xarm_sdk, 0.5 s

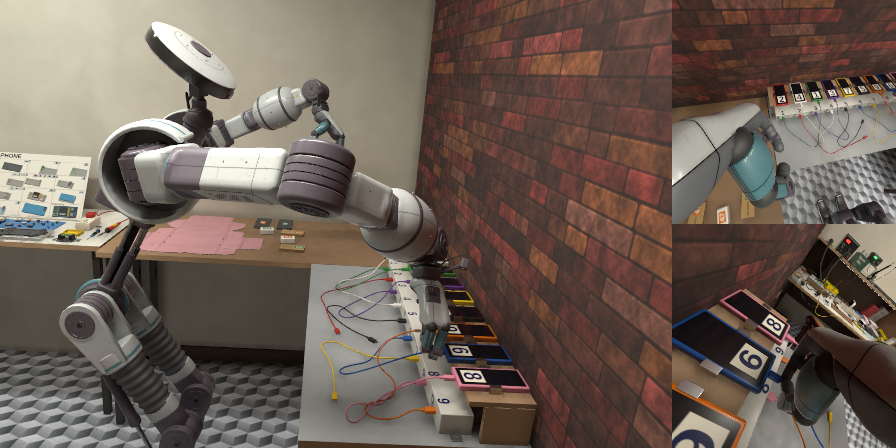R 712 -320 103, -5 6 -100, -1 -100 -6, 0, tips 23 49 133, 28 66 135, 9 55 79. L 450 484 420, -34 -48 -81, -91 -6 41, 10, tips 24 -37 133, 26 -80 136, 9 -54 93. Base. Camera 436 -1366 707, 4 96 -28, 100 -2 6
right.set_servo_cartesian([712.1, -320.0, 102.7, -176.7, 2.9, -0.6])
right.set_gripper_position(0)
right.move_thumb(22.8, 49.1, 133.0)
right.move_index(27.6, 66.5, 135.2)
right.move_middle(8.6, 54.8, 78.9)
left.set_servo_cartesian([450.0, 484.1, 419.8, 152.9, -24.7, -74.1])
left.set_gripper_position(71)
left.move_thumb(23.6, -36.7, 133.1)
left.move_index(25.9, -79.9, 135.8)
left.move_middle(8.6, -54.2, 92.7)
base.move(0.0, 0.0, 0.0)

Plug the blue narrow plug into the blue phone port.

right.set_servo_cartesian([712.5, -320.4, 103.1, -176.7, 2.8, -0.6])
right.set_gripper_position(1)
right.move_thumb(23.9, 38.3, 133.1)
right.move_index(25.6, 77.6, 134.3)
right.move_middle(8.6, 57.2, 89.4)
left.set_servo_cartesian([477.6, 441.1, 380.1, 154.2, -22.7, -74.2])
left.set_gripper_position(34)
left.move_thumb(24.8, -37.9, 133.1)
left.move_index(26.2, -76.5, 135.2)
left.move_middle(8.6, -54.2, 93.6)
base.move(0.4, 0.0, 0.0)
